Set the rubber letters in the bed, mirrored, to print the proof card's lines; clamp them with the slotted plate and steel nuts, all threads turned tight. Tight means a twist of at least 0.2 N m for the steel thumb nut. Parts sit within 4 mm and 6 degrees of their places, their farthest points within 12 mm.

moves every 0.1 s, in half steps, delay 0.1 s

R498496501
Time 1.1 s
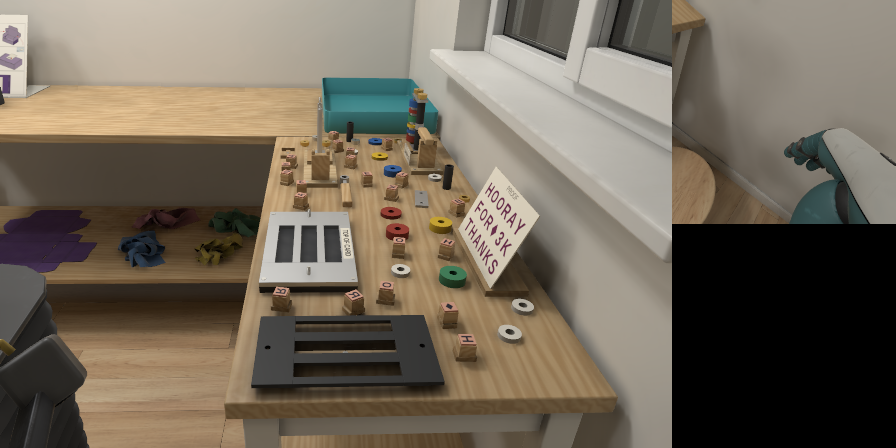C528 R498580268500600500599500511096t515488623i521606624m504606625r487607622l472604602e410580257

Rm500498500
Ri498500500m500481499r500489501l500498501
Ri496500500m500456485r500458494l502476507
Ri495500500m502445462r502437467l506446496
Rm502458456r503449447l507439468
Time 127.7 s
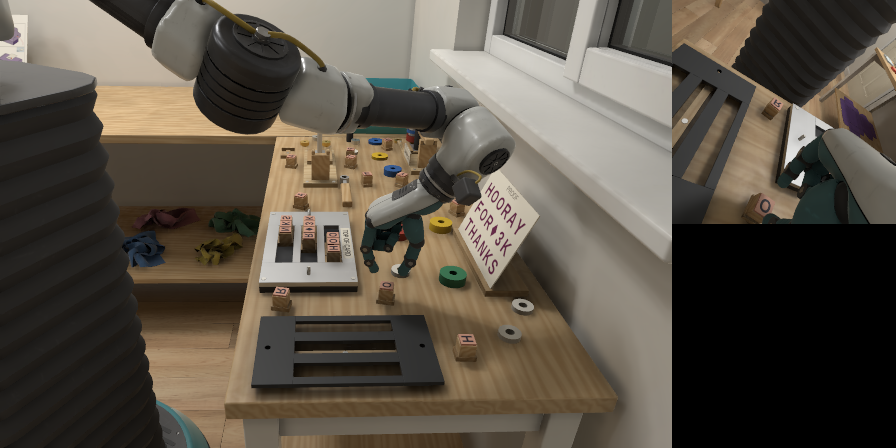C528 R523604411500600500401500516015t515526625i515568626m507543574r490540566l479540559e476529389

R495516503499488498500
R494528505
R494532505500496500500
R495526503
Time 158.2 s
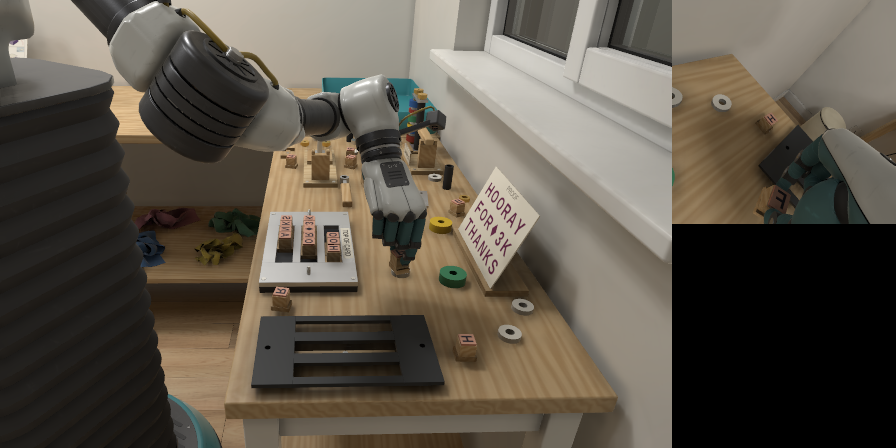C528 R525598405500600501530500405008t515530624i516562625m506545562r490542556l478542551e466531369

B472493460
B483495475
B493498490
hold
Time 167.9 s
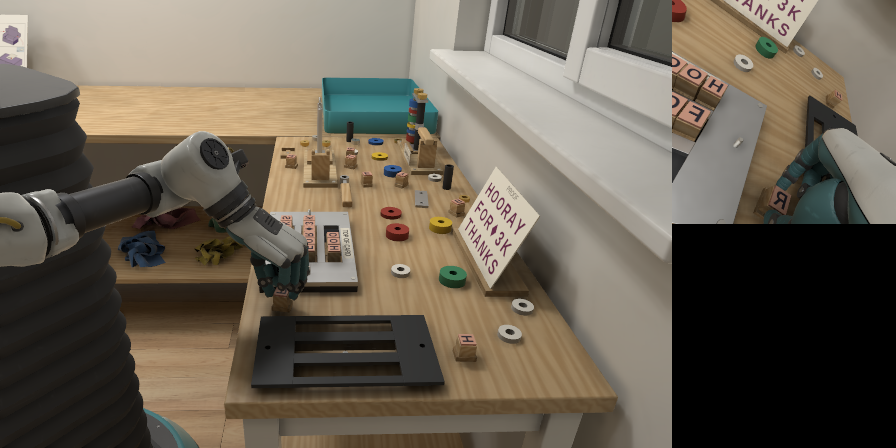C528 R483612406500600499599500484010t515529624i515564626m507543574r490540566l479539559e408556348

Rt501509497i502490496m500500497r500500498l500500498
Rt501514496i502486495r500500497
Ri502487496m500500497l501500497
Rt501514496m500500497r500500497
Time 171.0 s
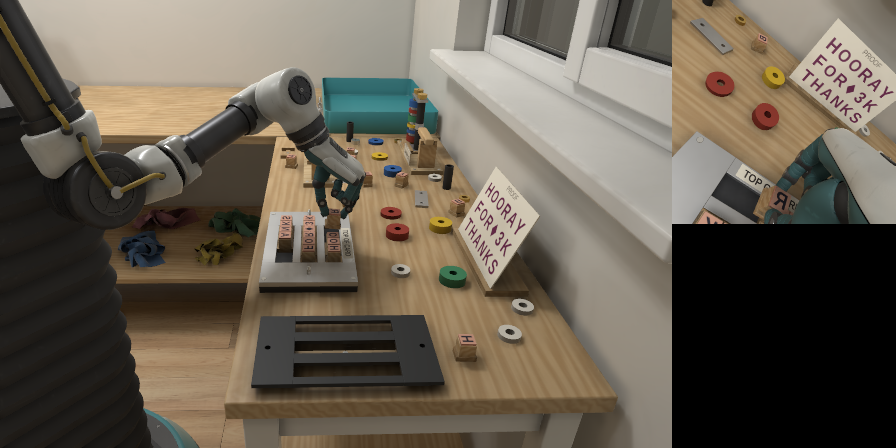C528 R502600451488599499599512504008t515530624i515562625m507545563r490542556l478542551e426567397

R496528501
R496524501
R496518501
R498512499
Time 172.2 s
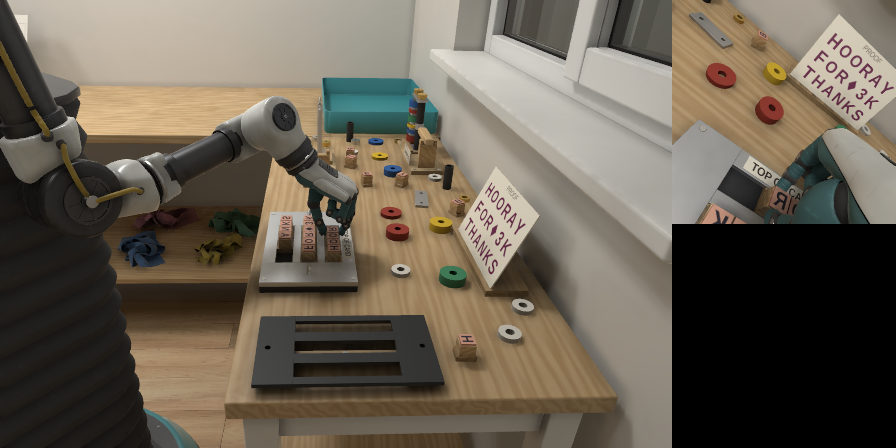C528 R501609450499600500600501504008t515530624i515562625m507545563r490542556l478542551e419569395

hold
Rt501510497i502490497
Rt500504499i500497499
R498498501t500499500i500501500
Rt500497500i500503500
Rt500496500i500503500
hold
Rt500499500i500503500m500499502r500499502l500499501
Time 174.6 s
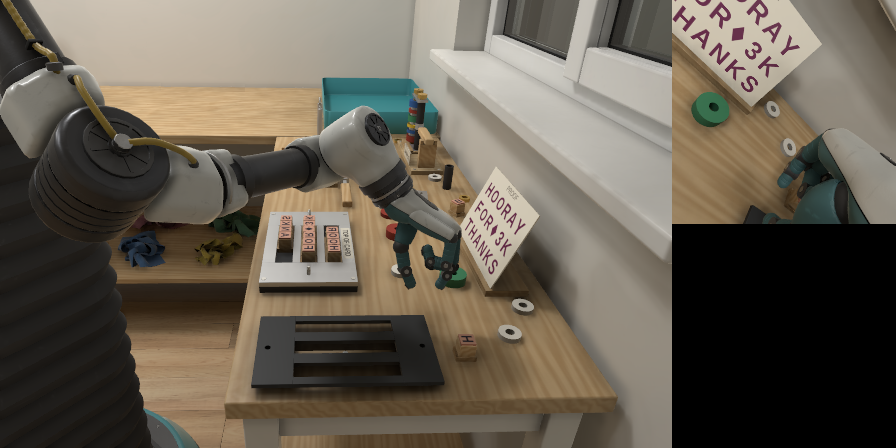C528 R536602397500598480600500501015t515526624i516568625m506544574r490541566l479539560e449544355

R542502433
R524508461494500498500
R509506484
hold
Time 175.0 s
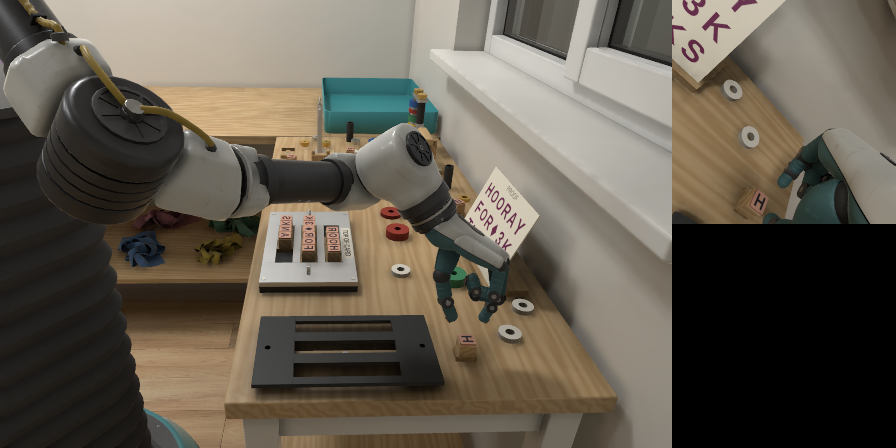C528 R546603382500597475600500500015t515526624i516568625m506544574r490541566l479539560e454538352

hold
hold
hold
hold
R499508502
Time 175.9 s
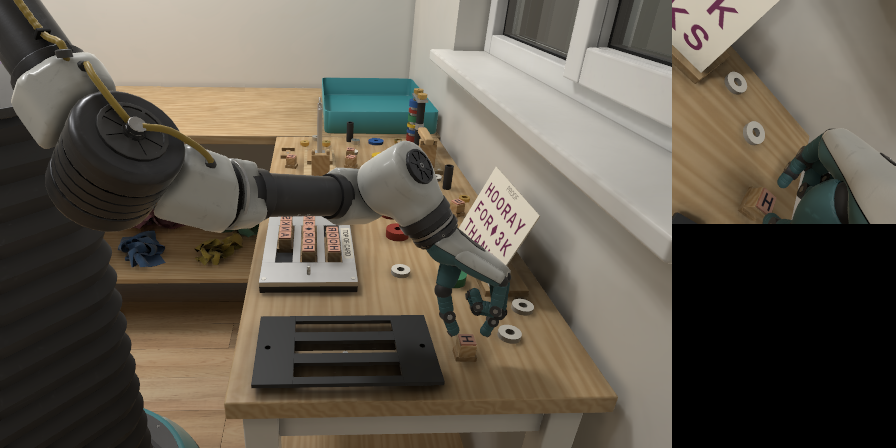C528 R547608381500597474600500500015t515526624i516568625m506544574r490541566l479539560e452542356

R498518501
R498508499500500500500
hold
hold
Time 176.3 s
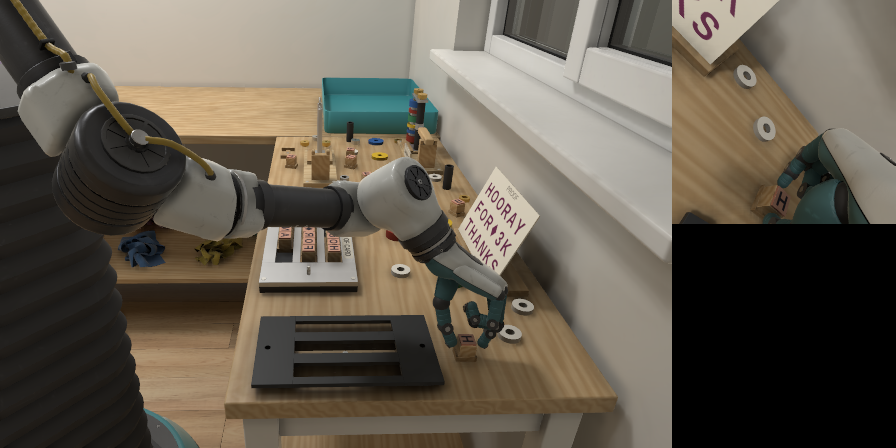C528 R547612382500597474600500500015t515526624i516568625m506544574r490541566l479539560e451545359

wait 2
Rt500504500i500495500
hold
Ri500495500
Rt500504500i500495500
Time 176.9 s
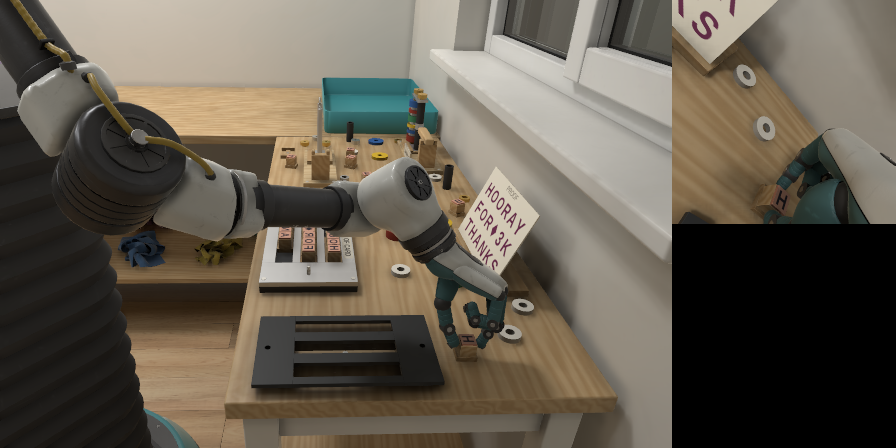C528 R547612382500597474600500500010t515529624i516564626m506544574r490541566l479539560e451545359

Rt500502500i500496499
Rt501507498i501492497m500500498r500500498l500500498
Rt501513496i502487495m500500497r500500497l501500497
Rt501514496
Rt501514496i502487496m500500497r500500497l501501497
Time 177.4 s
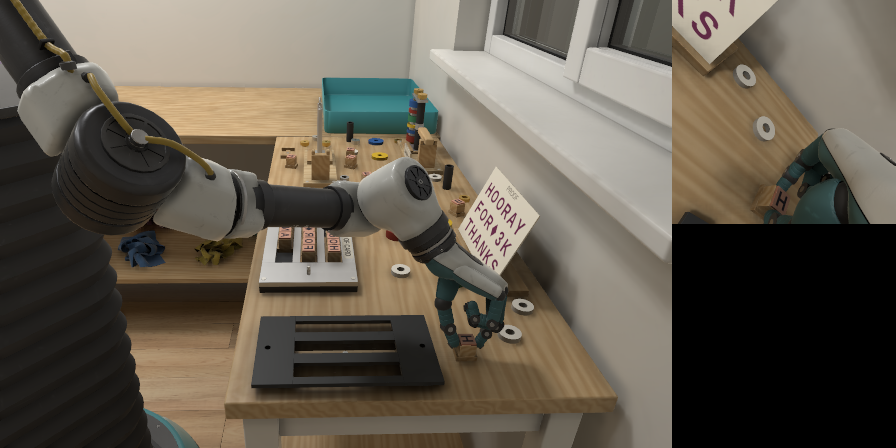C528 R547612381500597474600500500009t515530624i516562625m506544573r490541565l479539558e451545359

Rm500500497r500500497
R498494501m500500497l500500498
R499478502m500500497r500500497l500500498
R494458505
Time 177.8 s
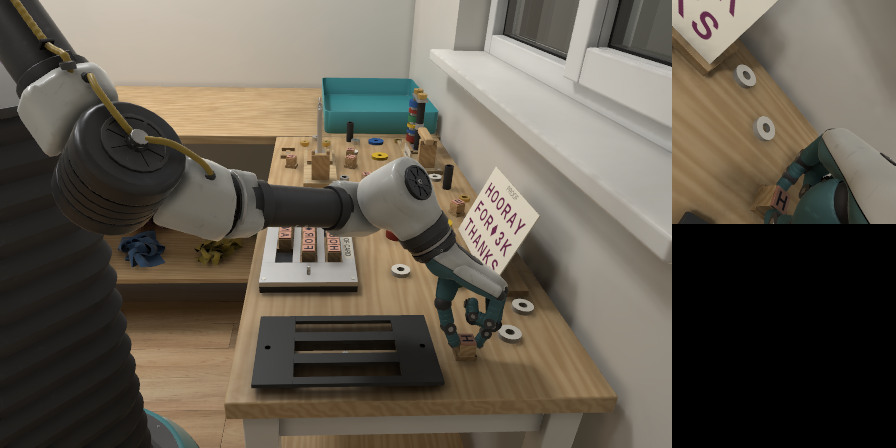C528 R547612381500597474600500500008t515530624i516562625m506544569r490541561l479540555e451545359

R477440522499498502500m500500497r500501497l500501498
R450434542499494502500
R426450562501484504500m500500497r500501498l500501498
R409472576500470506500
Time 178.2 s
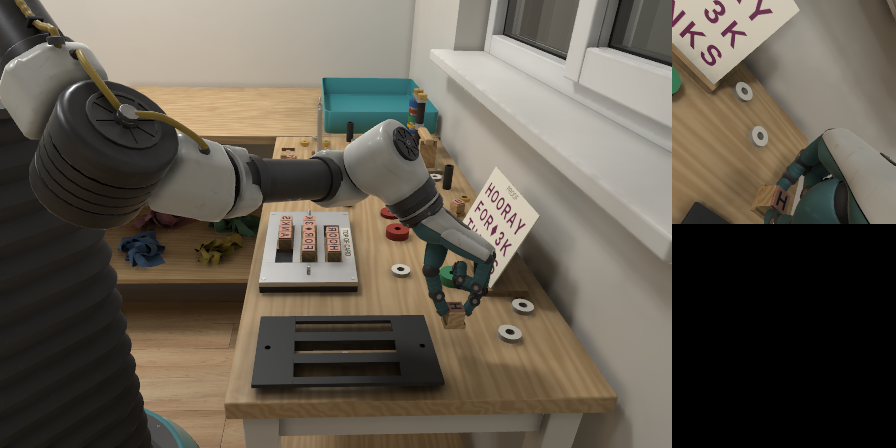C528 R541601387501597474600500503008t515530624i516562625m506544566r490541558l479541552e452539351

R403488584498454506500m500500497r499501498l500501499
R400496585498440506500
R403500582498426506500
R407498577498414506500
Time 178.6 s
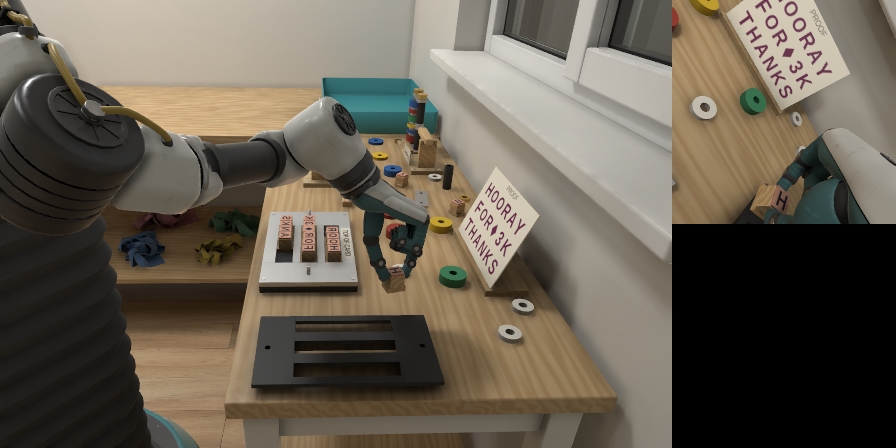C528 R521599403506596474593504537008t515530624i516562625m507544563r490542556l478542551e448536344

R415498569498406506500
R423498563498404506500
R434500556497404503500
R441500552498404501500
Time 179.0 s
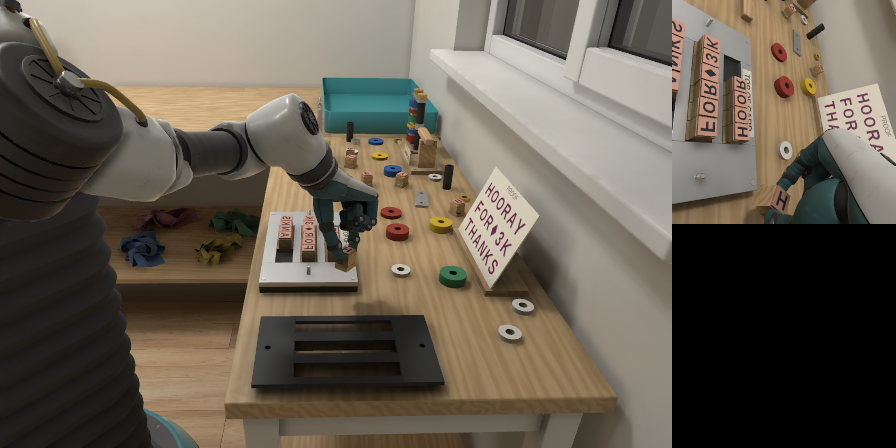C528 R505599416518596480552508585008t515530624i516562625m507544562r490542556l478542551e447530338

R450498544499410502500
R458496538499416502500
R464498531499420502500
R466498530499422502500
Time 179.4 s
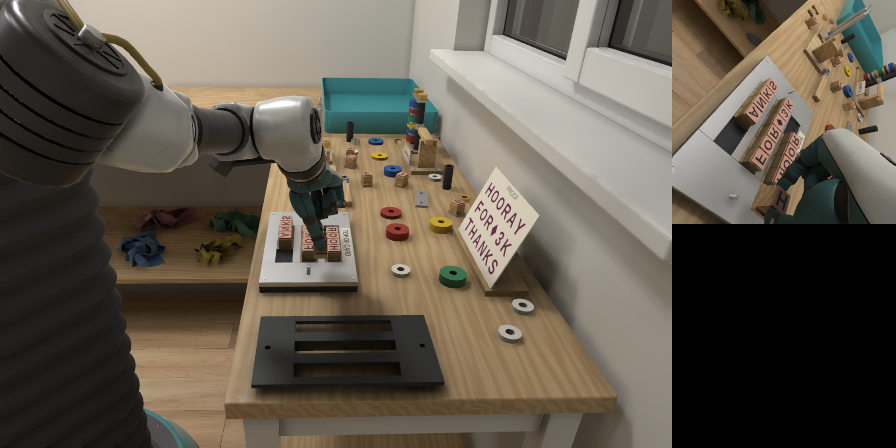C528 R495599424527596492493510599008t515530624i516562625m507544562r490542556l478542551e452523337

R469498528498422499500
R469498528498418499500
R467498526500414500500
R467496528500408500500
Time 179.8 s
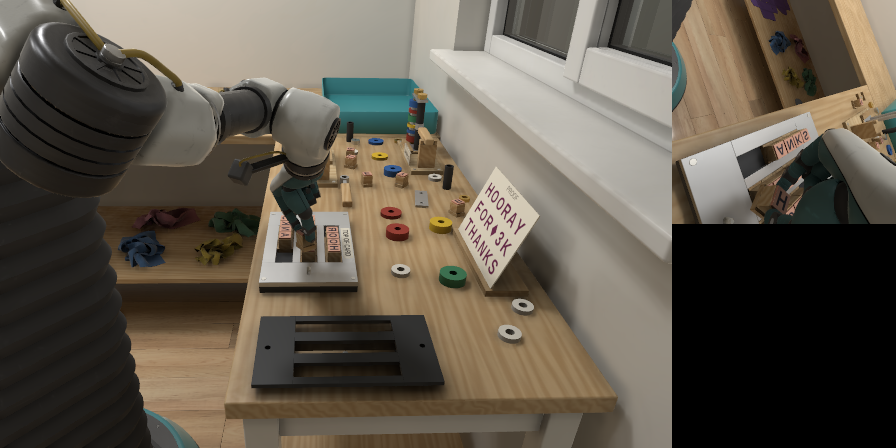C528 R489599430527596506441512580008t515530624i516562625m507544562r490542556l478542551e454527342

R469498526500404500500
R474498526498404499500
R477498522498406499500
R482502518498428499500
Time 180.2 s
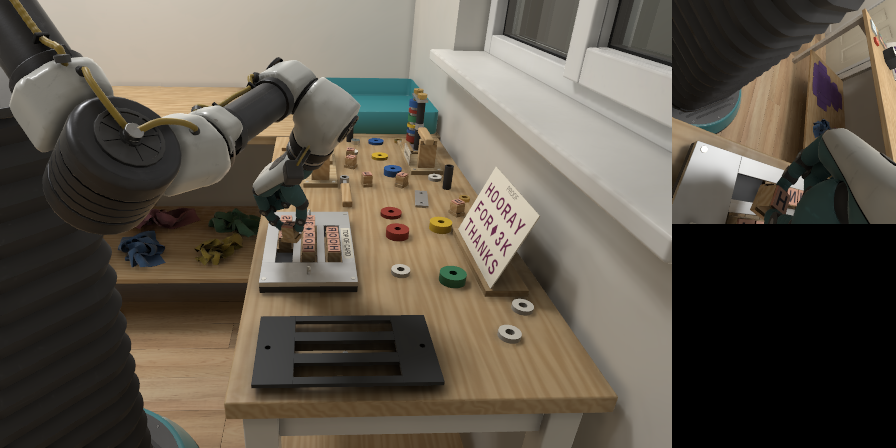C528 R482599435518596523404512526008t515530624i516562625m507544562r490542556l478542551e451543356

R488508511498452499500
R494508505498476499500
hold
hold
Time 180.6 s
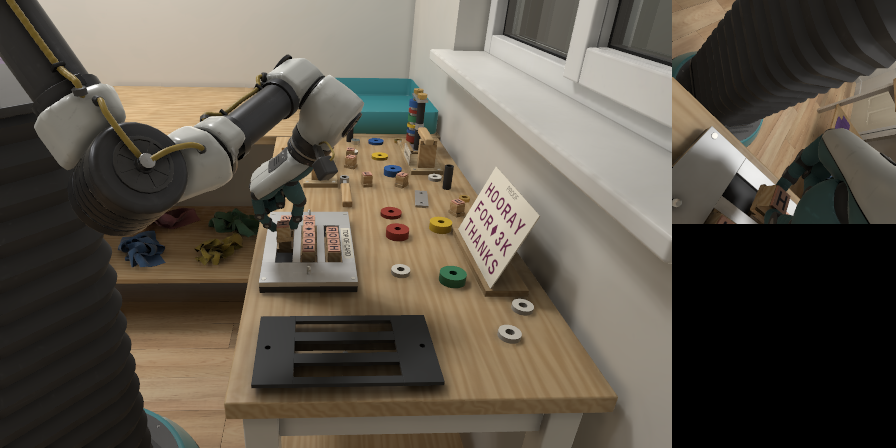C528 R480601438511596527401512496008t515530624i516562625m507544562r490542556l478542551e448553370

hold
hold
R498510501
R496522501
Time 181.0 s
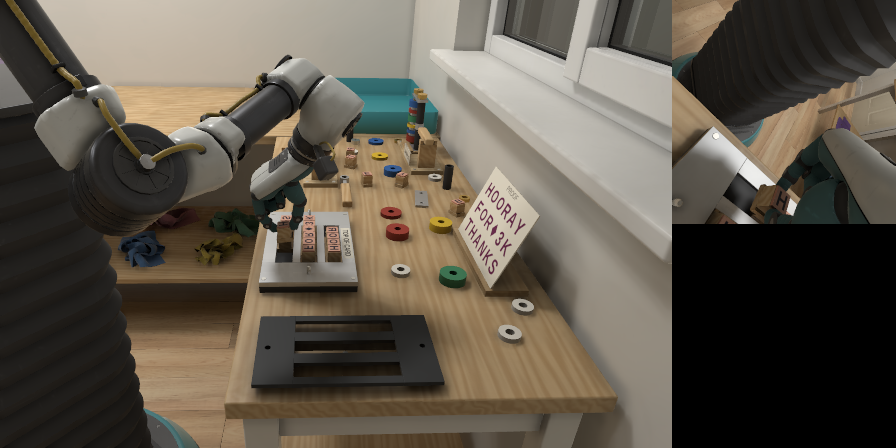C528 R480601437511596526401512496008t515530624i516562625m507544562r490542556l478542551e448553370

R496528501
R498524501
R499518502
R499512502
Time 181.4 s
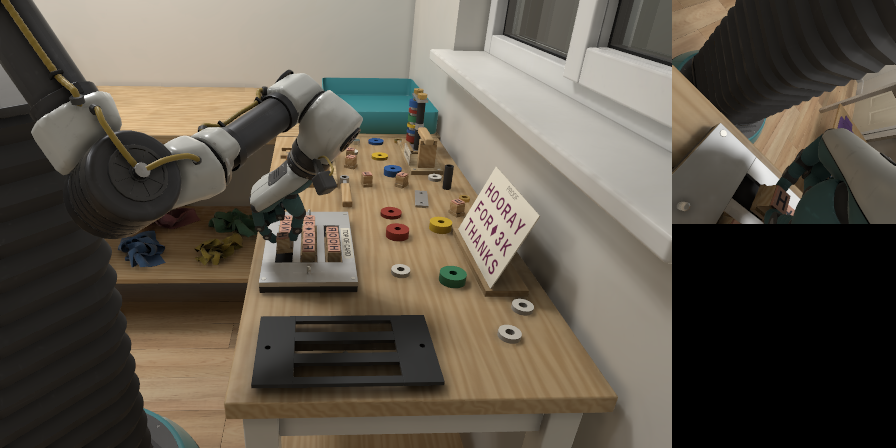C528 R480607437511596526401512496008t515530624i516562625m507544562r490542556l478542551e445555372

R495506503
R493502504
R497502503498500506500
R501504502498500514500
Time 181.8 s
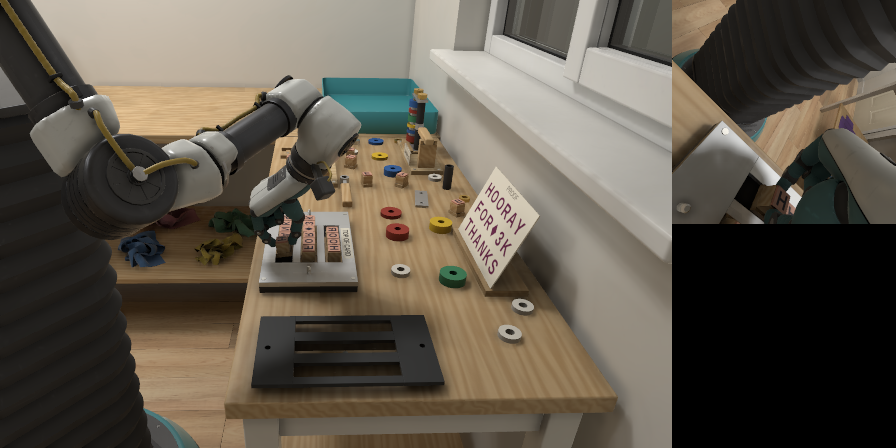C528 R479608438511596526401512496008t515530624i516562625m507544562r490542556l478542551e444556374

R506504502499500518500
R506504502499500516500
hold
hold
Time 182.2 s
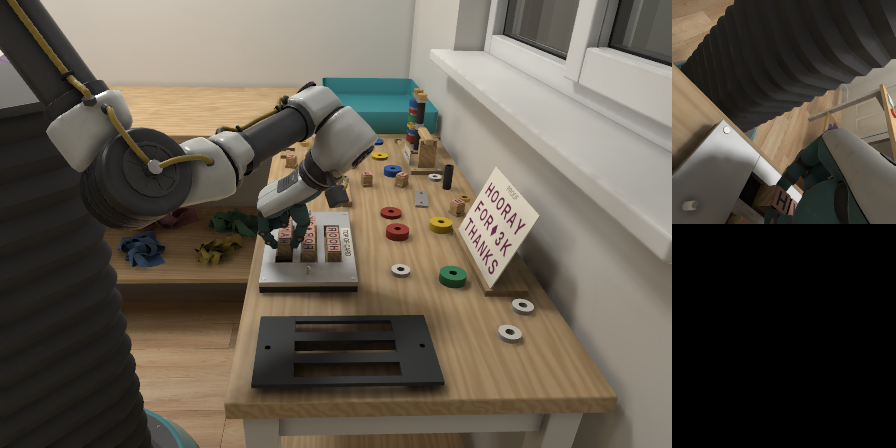C528 R480610438500597525400501496008t515530624i516562625m507544562r490542556l478542551e447556378

R498498501500500500500
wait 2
Rt501507498i501494498
Rt500499500i500499500
Rt500498500i500502500
Rt500497500i500503500
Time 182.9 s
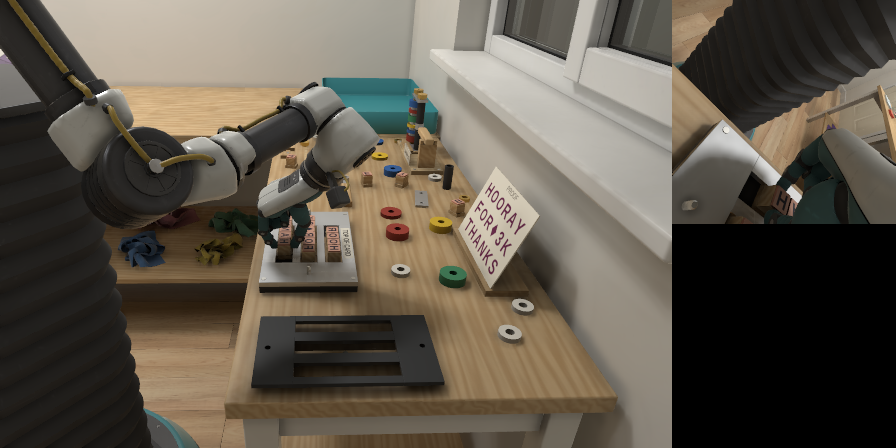C528 R480609438499597525400500496010t515529624i516563625m507544562r490542556l478542551e447556378

Rt500498500i500503500
hold
Ri500502500m500499504r500500503l501498502
Rm500498507r500499504l501497503
R498488499m500498507r501497504l500498505
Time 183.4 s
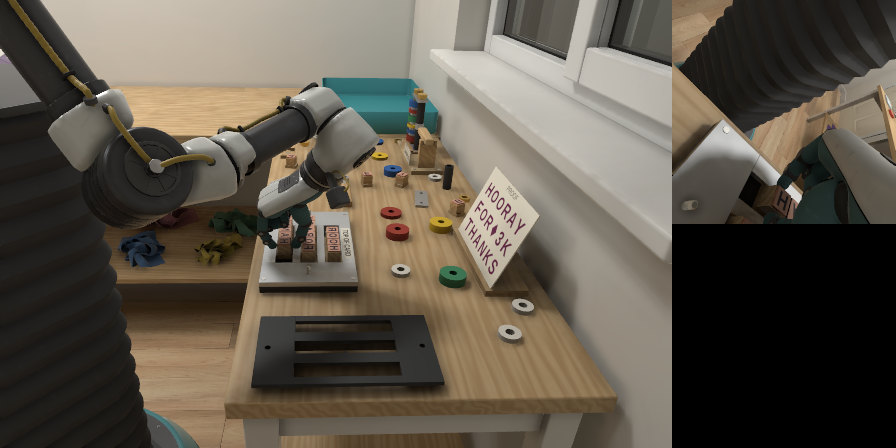C528 R480610438499597525400500496014t515526624i516566625m507544563r490542557l478541551e447556378

R498470499t500499500i499501500m500500503r500499505l500499504
R498456499m500500502r500500504
R500452500m500500502r500501503l501500502
R498464501r500500502l501500502
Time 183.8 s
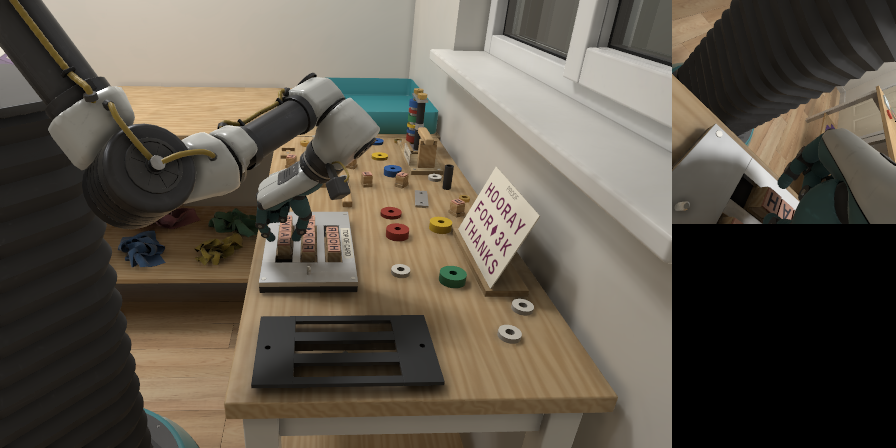C528 R480605438500597525400501496014t515526624i515568625m507543569r490540563l478539557e449554376

Rm500500502r500500502
R498494501m500500502l500500502
Rr500500501
Rm500501502
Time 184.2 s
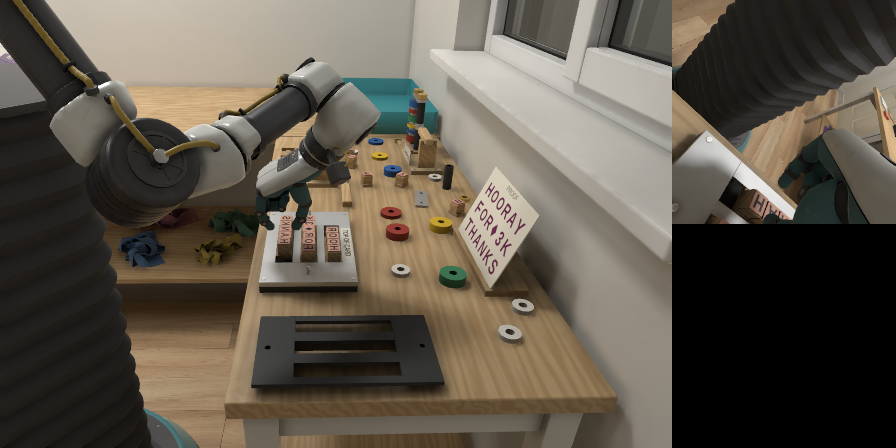C528 R480601438499597525400500496014t514526624i515568625m507542572r490541565l479539559e450553375

hold
B505501503
Rm499501501 B514503509
B524505515
B533506520
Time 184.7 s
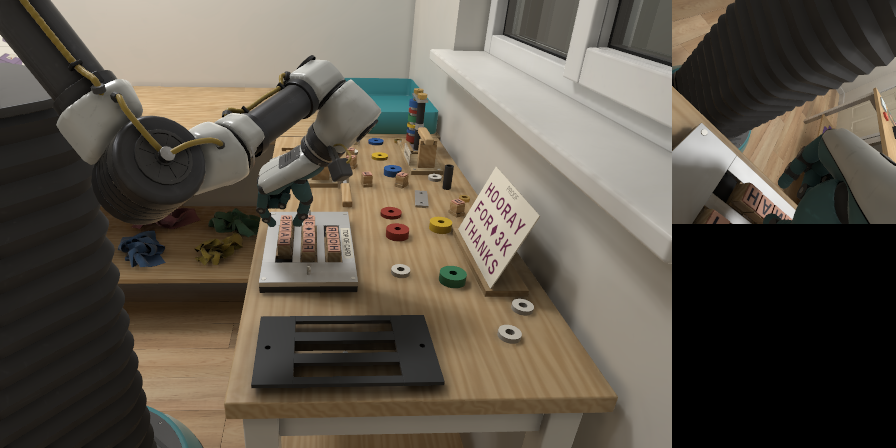C528 R481600442499597526400501494015t514526624i515568625m506543574r490541566l479539560e452553378

B540508525
B545509528
B546509529
R496496499500500500500 B546509529
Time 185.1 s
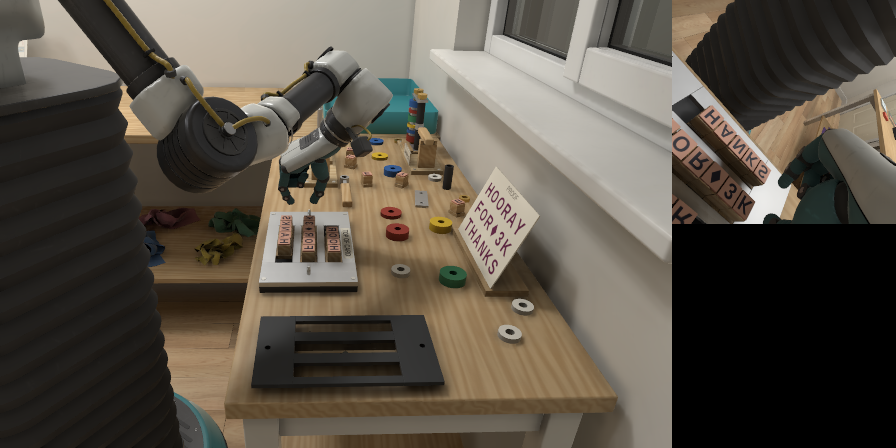C528 R487601468497597525401500487015t514526624i515568625m506543574r490541566l479539560e462553399

B543509528
B539508525
B531506520
B523504514
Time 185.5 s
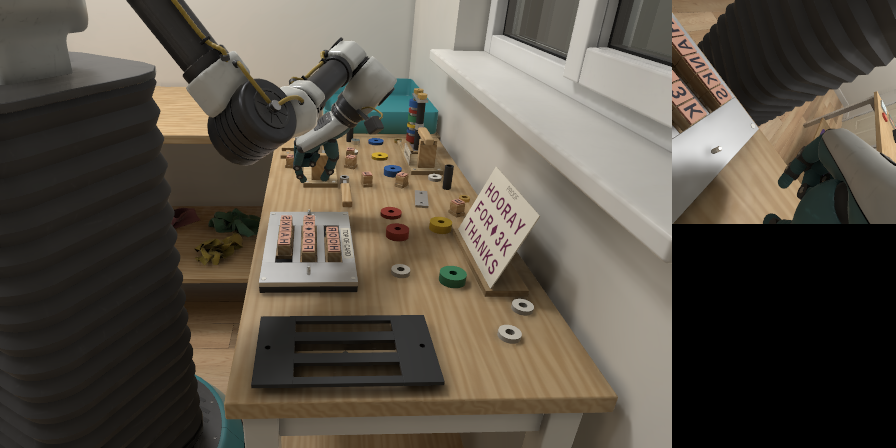C528 R491601493495597525402500479015t514526624i515568625m506543574r490541566l479539560e471553423

B513503508
hold
hold
hold
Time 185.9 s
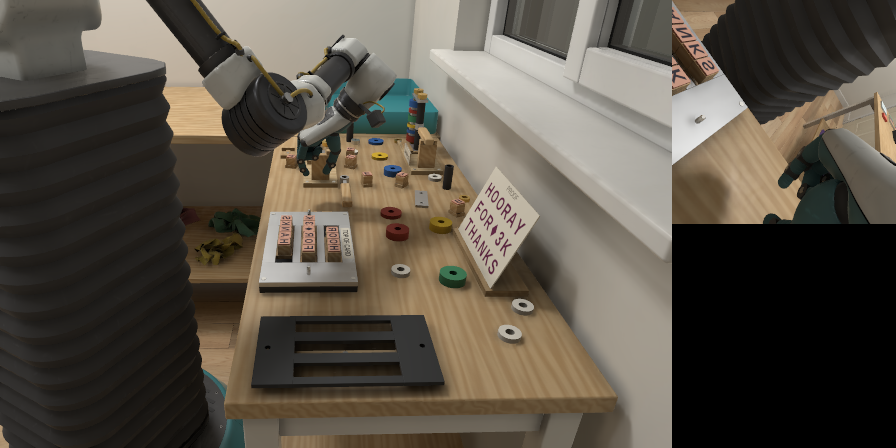C528 R492601500494597525403500477015t514526624i515568625m506543574r490541566l479539560e474552431

R499498502
hold
hold
hold
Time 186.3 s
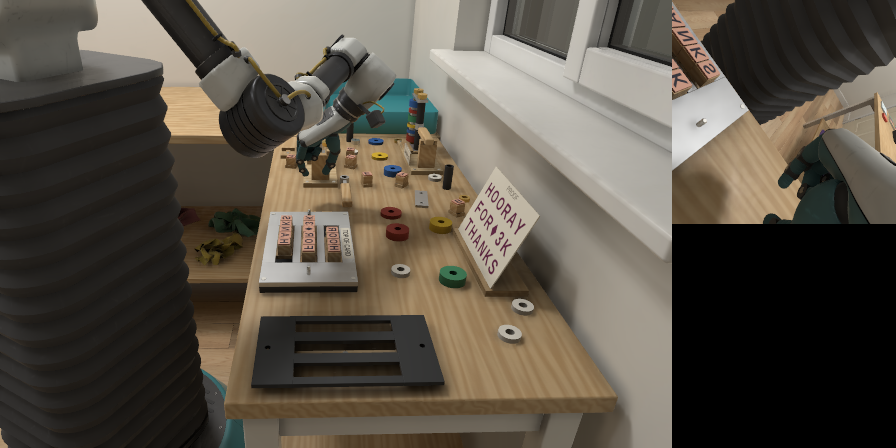C528 R492601499494597525403500477015t514526624i515568625m506543574r490541566l479539560e474553431

hold
hold
R480496498500504500500
R461498499500510500500
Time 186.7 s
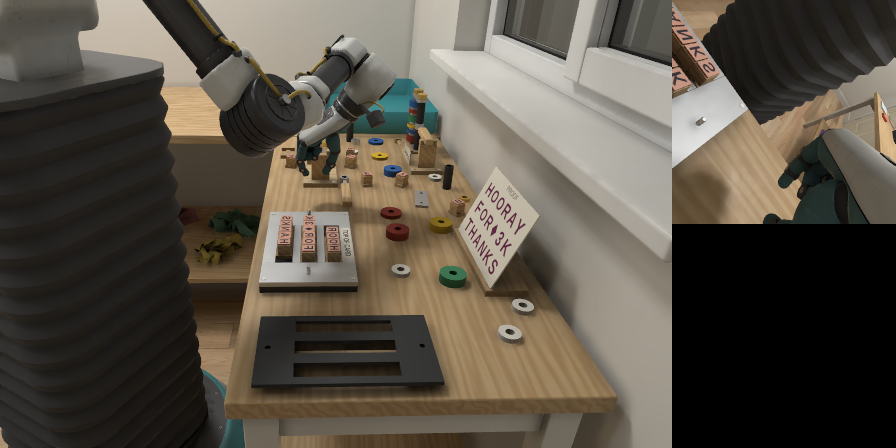C528 R491601499494597525403500478015t514526624i515568625m506543574r490541566l479539560e474553431

R438498513500518500500
R423500536500526500500
R427500570500530500500
R442500598500530500500
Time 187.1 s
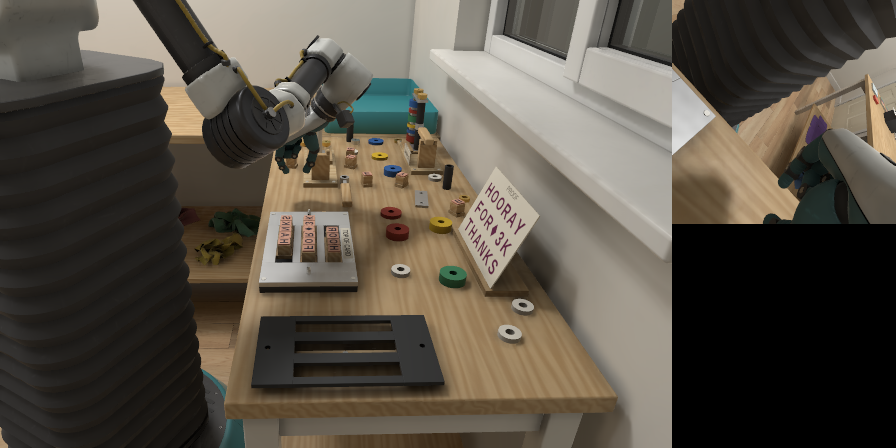C528 R479601504498597525400500492015t514526624i515568625m506543574r490541566l479539560e469556428

R464498615500524500500
R482498620500520500500
R494498619500518500500
R499500618502518499500
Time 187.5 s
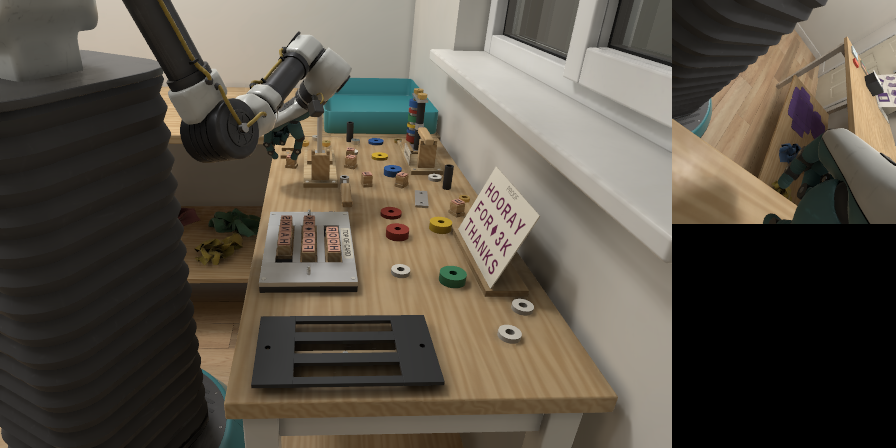C528 R473601527502597525400500509015t514526624i515568625m506543574r490541566l479539560e455564448

R503498611502514499500
R505498597501512498500
R505504570501508498500
R503510538
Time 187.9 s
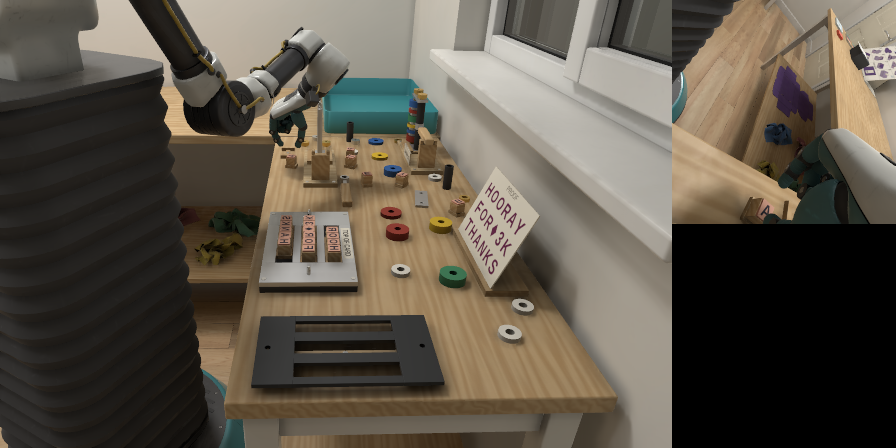C528 R473602549504597525402500518015t514526624i515568625m506543574r490541566l479539560e450561471

R502506513
hold
R496498499
R496498499
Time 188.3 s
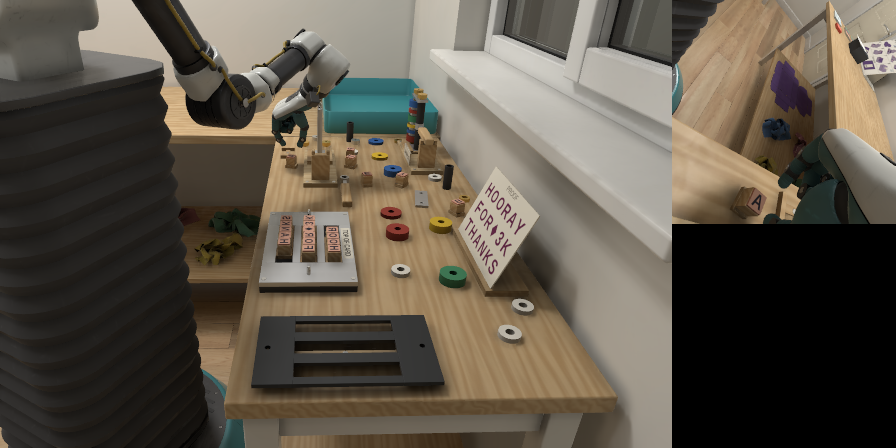C528 R474603552505597525402500519015t514526624i515568625m506543574r490541566l479539560e450559476

hold
R496502499500502500500
R496512499
R496526499
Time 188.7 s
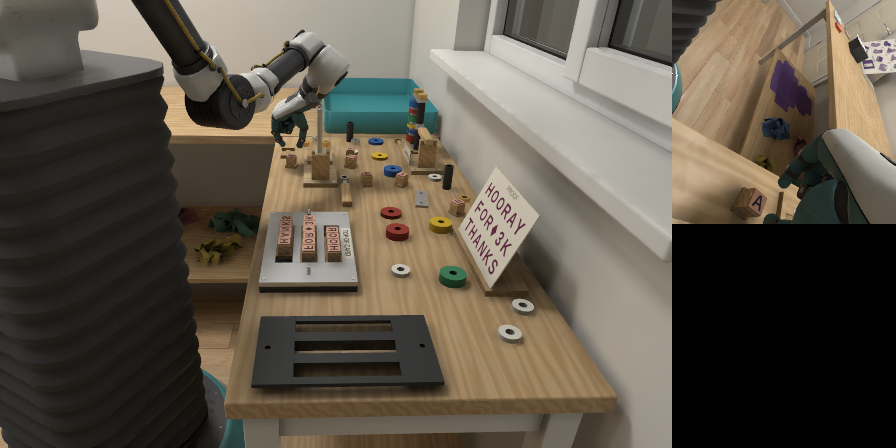C528 R474604552505597525402500520015t514526624i515568625m506543574r490541566l479539560e449559475

R496534499
R498530499
R498522499
R498512499
